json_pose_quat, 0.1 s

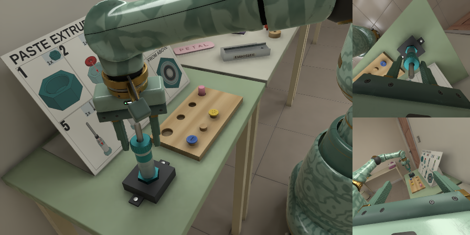R 400 -96 328, 36 93 -7, 92 -37 -16, 110. L 539 540 123, 1 -1 -100, 90 44 1, 47. Base. Camera 316 859 478, 32 -71 -63, -94 -34 -9
{"right": {"position": [0.400, -0.096, 0.328], "rotation": [0.427, -0.635, -0.363, -0.532], "gripper": 0.110}, "left": {"position": [0.539, 0.540, 0.123], "rotation": [0.007, 0.527, 0.850, 0.001], "gripper": 0.047}, "base": [0.000, 0.000, 0.000]}

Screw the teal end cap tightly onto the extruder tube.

{"left": {"rotation": [0.003, 0.302, 0.953, 0.000]}}
